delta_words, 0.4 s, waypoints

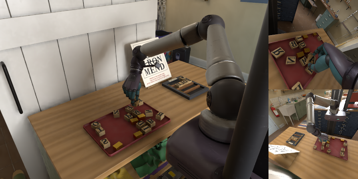R -14 545 852, 0 100 0, -39 0 -92, 19, tips 15 24 124, 15 70 125, 7 45 63, -10 43 56, -22 42 51. Base. Camera 636, -2 49 87, 100 3 0

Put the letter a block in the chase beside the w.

R right 83 down 1 away 100 cw 34 close 16t501513497i502487497m500499501r500499500l501500501 B500500500
